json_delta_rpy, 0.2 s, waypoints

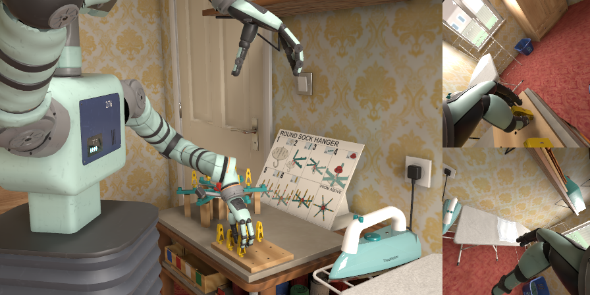R 452 -147 538, 0 0 -100, 100 0 0, 81, tips 13 -10 103, 18 89 104, 3 90 105. L 341 212 76, 0 0 -100, -69 73 0, 22, tips 12 -22 104, 18 -57 106, 3 -57 105. Base. Camera 534 -905 567, -20 96 -20, 98 20 -3

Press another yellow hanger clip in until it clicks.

{"right": {"position": {"x": 1.0, "y": 0.4, "z": -0.4}, "rotation": {"roll": 0.0, "pitch": 0.1, "yaw": 0.0}}, "left": {"position": {"x": -0.3, "y": -0.2, "z": -11.5}, "rotation": {"roll": 0.0, "pitch": -0.1, "yaw": -0.1}, "grip": 0.28, "thumb": {"thumb_x": -0.2, "thumb_y": 0.2, "thumb_z": 0.0}, "middle": {"middle_x": 0.0, "middle_y": 0.5, "middle_z": 0.0}}, "base": {"forward": 0.1, "left": 0.0, "turn_left": 0.0}}
